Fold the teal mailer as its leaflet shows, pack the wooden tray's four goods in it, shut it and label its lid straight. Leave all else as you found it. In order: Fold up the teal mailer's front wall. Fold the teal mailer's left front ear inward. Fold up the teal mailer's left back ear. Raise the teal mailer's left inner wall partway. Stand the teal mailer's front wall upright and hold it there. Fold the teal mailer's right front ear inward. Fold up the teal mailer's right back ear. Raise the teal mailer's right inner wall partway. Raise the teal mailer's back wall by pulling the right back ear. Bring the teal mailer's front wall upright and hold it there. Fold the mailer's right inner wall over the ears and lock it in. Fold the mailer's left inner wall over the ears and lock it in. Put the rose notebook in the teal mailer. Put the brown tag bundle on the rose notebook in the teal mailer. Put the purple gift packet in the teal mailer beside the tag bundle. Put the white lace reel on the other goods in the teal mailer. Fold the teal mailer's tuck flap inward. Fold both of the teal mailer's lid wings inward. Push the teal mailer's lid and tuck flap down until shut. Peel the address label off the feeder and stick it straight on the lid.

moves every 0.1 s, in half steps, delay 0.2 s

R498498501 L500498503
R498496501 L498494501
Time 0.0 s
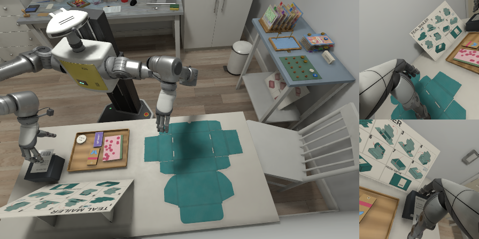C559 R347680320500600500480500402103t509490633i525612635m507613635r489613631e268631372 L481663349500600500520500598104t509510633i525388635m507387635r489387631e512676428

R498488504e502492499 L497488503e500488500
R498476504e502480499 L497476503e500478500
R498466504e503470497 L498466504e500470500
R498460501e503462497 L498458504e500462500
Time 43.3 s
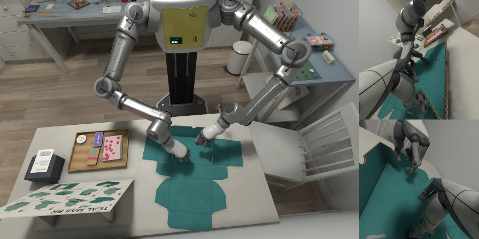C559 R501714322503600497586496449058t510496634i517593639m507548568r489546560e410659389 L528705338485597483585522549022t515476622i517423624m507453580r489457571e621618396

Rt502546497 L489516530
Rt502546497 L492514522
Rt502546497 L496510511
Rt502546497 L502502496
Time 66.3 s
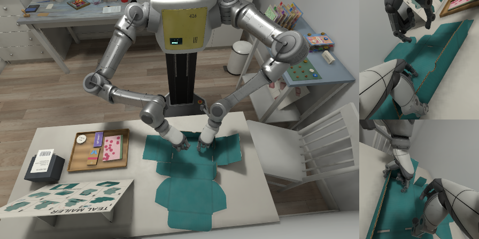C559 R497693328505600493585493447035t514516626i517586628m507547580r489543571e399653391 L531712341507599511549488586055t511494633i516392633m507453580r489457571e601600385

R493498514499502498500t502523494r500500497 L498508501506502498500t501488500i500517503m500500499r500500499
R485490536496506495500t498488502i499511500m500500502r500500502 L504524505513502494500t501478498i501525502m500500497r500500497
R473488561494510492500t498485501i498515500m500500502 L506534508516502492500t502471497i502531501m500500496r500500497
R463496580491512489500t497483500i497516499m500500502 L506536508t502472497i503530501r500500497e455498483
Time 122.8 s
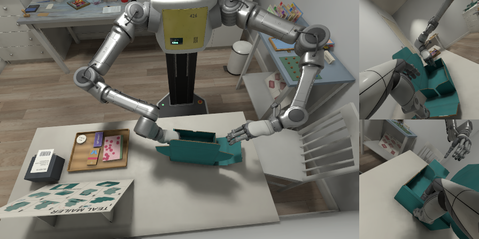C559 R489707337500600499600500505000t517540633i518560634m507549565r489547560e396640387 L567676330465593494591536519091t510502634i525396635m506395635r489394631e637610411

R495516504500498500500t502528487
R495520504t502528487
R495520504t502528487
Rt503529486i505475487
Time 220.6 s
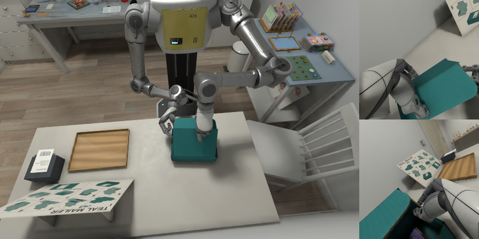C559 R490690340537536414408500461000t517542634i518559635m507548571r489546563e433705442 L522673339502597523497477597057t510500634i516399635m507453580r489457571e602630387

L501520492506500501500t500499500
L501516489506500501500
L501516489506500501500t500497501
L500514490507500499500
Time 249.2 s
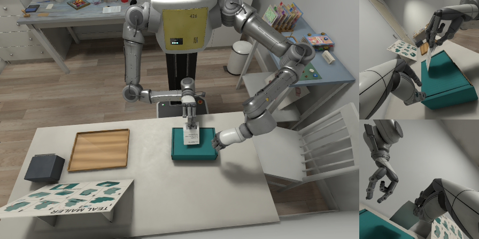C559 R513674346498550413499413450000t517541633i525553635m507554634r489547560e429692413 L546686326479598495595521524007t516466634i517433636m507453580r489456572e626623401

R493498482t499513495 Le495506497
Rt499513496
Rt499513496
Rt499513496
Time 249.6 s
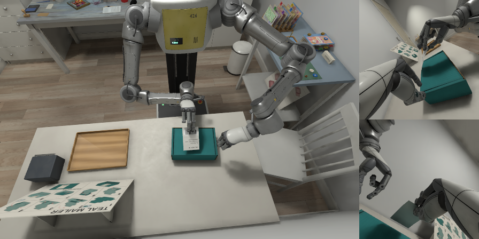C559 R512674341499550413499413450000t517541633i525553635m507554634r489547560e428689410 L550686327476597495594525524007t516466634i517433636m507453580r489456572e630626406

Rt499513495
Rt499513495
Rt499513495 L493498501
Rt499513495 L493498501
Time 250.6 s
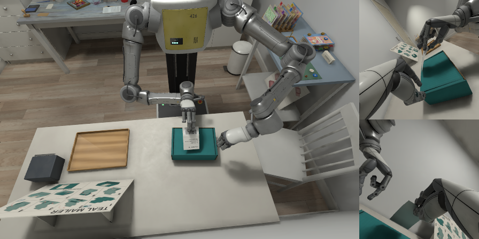C559 R512674341499550413499413450000t517541633i525553635m507554634r489547560e428689410 L549686327476597495594524524007t516466634i517433636m507453580r489456572e630626405

R503520500500514500500t499513496
R503518500t499513495 L498498501
R498514501t499513495
R497510503t499513495
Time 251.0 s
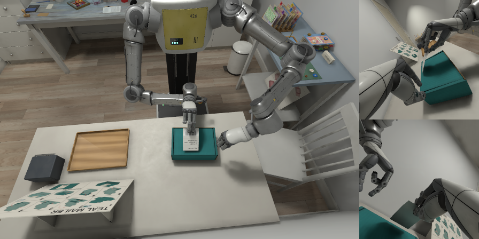C559 R512678341493550414496413450000t517541634i525553635m507554634r489547560e432691411 L549686326476597495594524524007t516466634i517433636m507453580r489456572e630626405

R497510505t499513495
R498510510t499513495
R500512513t499513495
R500512513t499513495e498502501
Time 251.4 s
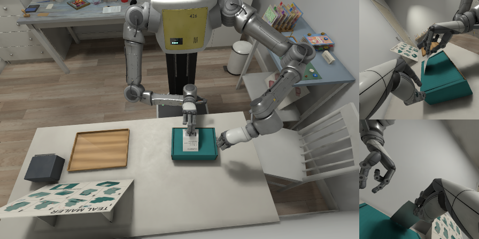C559 R512680341493550414496413450000t517541633i525553635m507554634r489547560e432692412 L549686326476597495594524524007t516466634i517433636m507453580r489456572e630626405

R499514514t499513495m500495498e497502503
R496518517t499513495e496504508
R497524518t499513495
R497526515t499513495m499495497
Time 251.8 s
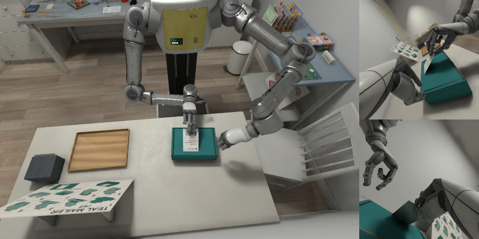C559 R513684344493550414496413450000t517541633i525553635m507554634r489547560e432693414 L549686326476597495594524524007t516466634i517433636m507453580r489456572e630626405

R499526511t499513495
R499524508t499513495
R498516507t499513496
R498508504t499513496
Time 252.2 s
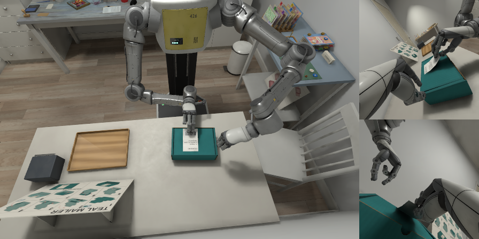C559 R512689346493550414496413450000t517541633i525553635m507554634r489547560e431694417 L549686326476597495594524524007t516466634i517433636m507453580r489456572e630626405

Rt499513496
Rt499513495
Rt499513495
Rt499513495 L476500502500500497500
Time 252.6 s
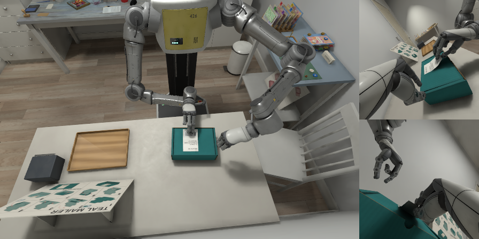C559 R513691347493550414496413450000t517541634i525553635m507554634r489547560e431695418 L549686326476597495594524524007t516466634i517433636m507453580r489456572e630626405

Rt499513495 L437504503502500490500
Rt499513495 L409506503504500483500e447474448
Rt499513495 L400506502505500481500
Rt499513495 L403504502503500482500
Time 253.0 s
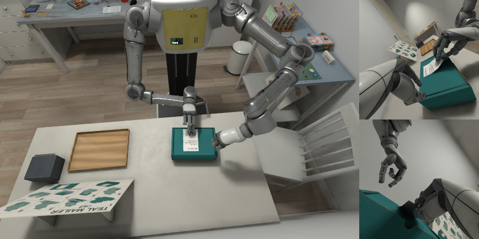C559 R513691347493550414496413450000t517541633i525553635m507554634r489547560e431695418 L541687327481598496595520525007t516466634i517433636m507453580r489456572e627625402

Rt499513495 L404506504503500485500
Rt499513496 L413516504501500489500
Rt499513496 L426532504e440510469
Rt499513496 L449536504e459516482
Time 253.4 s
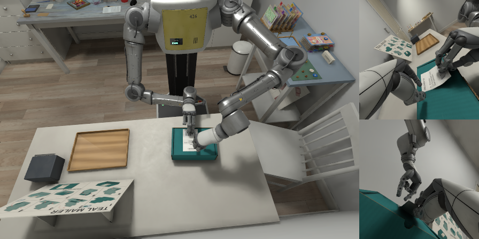C559 R512691347493550414496413450000t517541633i525553635m507554634r489547560e431695418 L521689327493600500597507525007t516466634i517433636m507453580r489456572e613620391

Rt500513495 L477528503e478520492
Rt500513495 L495518504
Rt500513495 L501520504t500499500
Rt500513495 L500522503
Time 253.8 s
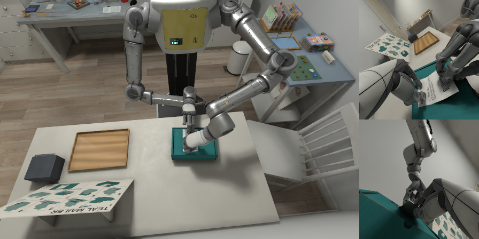C559 R512691347493550414496413450000t517541634i525553635m507554634r489547560e431695418 L512695327495600499597505525007t516466634i517433636m507453580r489456572e604622387

Rt500513495 L500522503
Rt500513495
Rt500513495
Rt500513495
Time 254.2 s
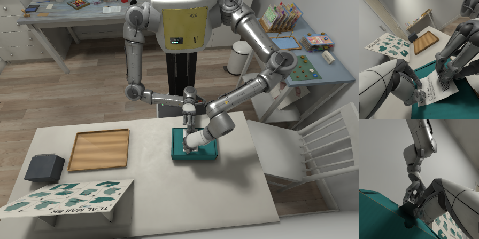C559 R512691347493550414496413450000t517541633i525553635m507554634r489547560e431695418 L512695327495600499597505525006t516465634i517433636m507453580r489456572e603622386

Rt500513495
Rt500513495
Rt500513495
Rt500513495 Lt500500501
R498496501t500507498i499496499m500497499 Li499500499
Rt500500501i500500501m500499500
R499494498t500499500m500501500
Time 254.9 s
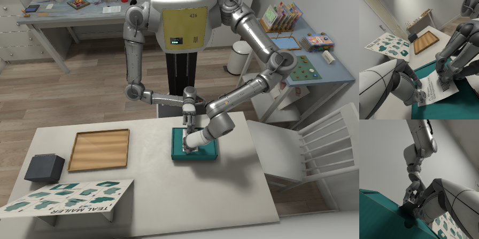C559 R512691347493550414496413450000t517541633i525553635m507554634r489547560e431695418 L512695327495600499597505525006t516465634i517433636m507453580r489456572e603622386

Ri500501500 Li500500501
R499496498t500499499i501504501m500502500
R498498501i500503500m500502500
R498498504t499496499i501509500m500505500 Lt500501501
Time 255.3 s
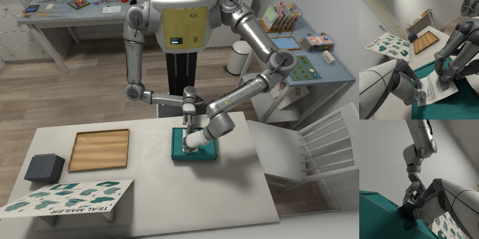C559 R512691347493550414496413450000t517539634i525552635m507555634r489547560e431695418 L512695327495600499597505525006t516465634i517433636m507453580r489456572e603622386

R498498507t499495500i501513500m500508500r500498505
R496498508t499495500i501512501m500508501
R498498510t499496500i500507500r500499506
R498498510r500499506 Lt500501500
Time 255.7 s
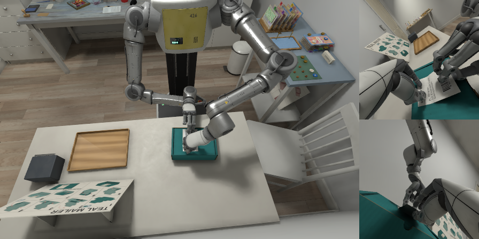C559 R513691347493550414496413450012t516533634i526561635m507562634r489546563e431695418 L512695327495600499597505525006t516465635i517433636m507453580r489456572e603622386

R497498513
R497496513500500500500r500499504
Rt500501500r500499502
Rt500502500 Lt500501501
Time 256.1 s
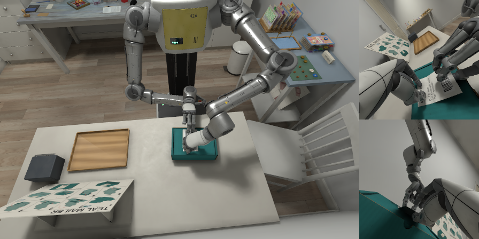C559 R512691348493550413496413451019t515530634i525565635m507565635r489544570e431695418 L512695327495600500597505525006t516465634i517434636m507453580r489456572e603622386

hold
Rt500502499 Lt500502501
Rt500502499
hold
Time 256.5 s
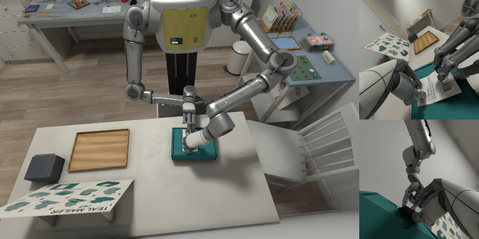C559 R512690348493549413496413451018t515531635i525565635m507565635r489543571e431695418 L512695327495600499597505525006t516465634i517434636m507453580r489456572e603622386

R499500506
R501500507t500502500
R499500508
R499498508
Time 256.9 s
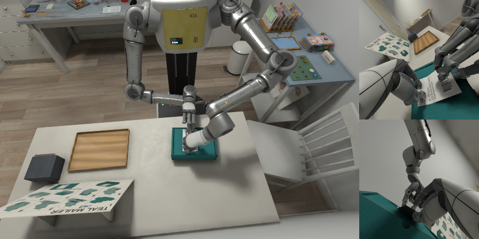C559 R512690349492549413496413451017t515532634i525565635m507565635r489543571e431695419 L512695327495600499597505525006t516465634i517434636m507453580r489456572e603622386

R499498511
R499498511t500501499
R500498513
R500496516e499500498 Li500499499
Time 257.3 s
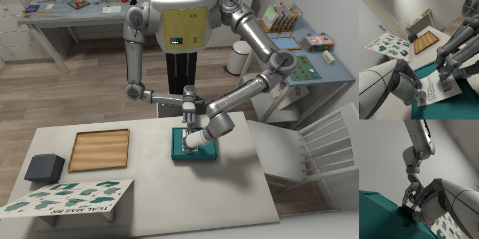C559 R512691350492550413496413451017t516532635i525565635m507565635r489543571e431696419 L512695327495600500597505525006t516465634i517434636m507453580r489456572e603622386

R500496518
R500496518
R499500514
R499500511t500501501 Li500500501
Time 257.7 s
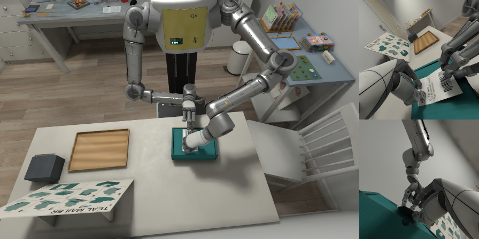C559 R512690352493549413496413451015t516533634i525565635m507565635r489543571e431696419 L512695327495600499597505525006t516465634i517433635m507453580r489456572e603622386

R499500508 Lt500503501
Rt500502500
Rt500502500
hold
